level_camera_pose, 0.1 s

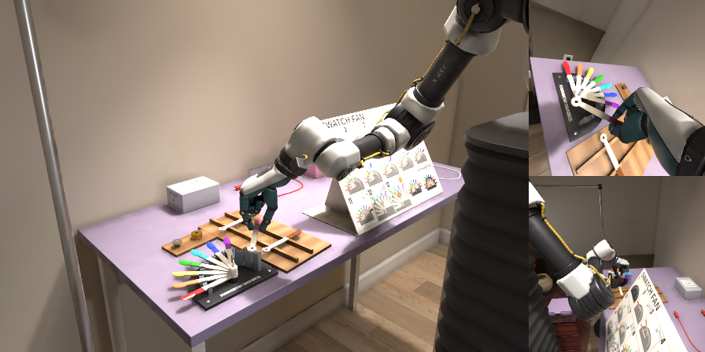R -21 418 838, -5 100 0, -99 -5 15, 1, tips 15 35 124, 16 59 125, 7 44 71, -10 41 63, -20 38 57. Base. Camera 508, 0 34 94, 100 1 0
R495604460495600500401495515001t500500500i500500500m500500500r500500500l500500500 B500500500

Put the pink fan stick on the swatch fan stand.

R494604459495600500401495516000t500504499i500497499
